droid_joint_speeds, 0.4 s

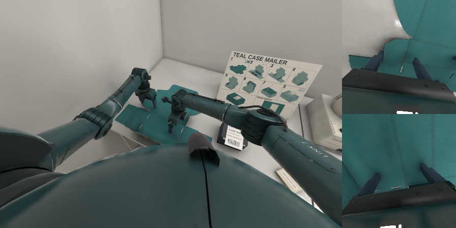R joints 60 -2 -91 54 66 -69 -14, 475 59 775, 2 8 -100, 96 -27 0, 109. L joints 43 14 -26 51 31 -89 -5, 562 234 795, -2 -8 -100, -27 -96 8, 79. Torso joints 459. Base. Head 11 54. Camera 99 13 1377, 58 11 -81, 18 -98 0

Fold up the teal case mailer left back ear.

[0.00, 0.00, 0.00, 0.00, 0.00, 0.00, 0.00, 0.00, -0.06, -0.04, -0.01, 0.35, -0.01, -0.25, 0.22, 0.64, 0.000, 0.000, 0.000, 0.000, 0.00, 0.00]
